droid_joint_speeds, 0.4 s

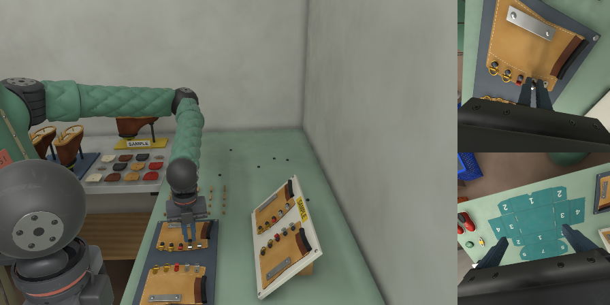R joints 6 105 1 122 106 -87 31, 548 -541 323, 0 0 -100, 0 100 0, 110. L joints 77 35 -94 122 74 -86 8, 582 27 43, 0 0 -100, 99 17 0, 10. Torso joints 636. Base. Camera 734 -809 707, -3 90 -43, 100 1 -4

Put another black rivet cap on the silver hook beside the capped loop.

[0.00, 0.00, 0.00, 0.00, 0.00, 0.00, 0.00, 0.00, -0.02, -0.01, -0.02, -0.02, -0.03, 0.02, -0.01, 1.00, 0.000, 0.000, 0.000, 0.000]
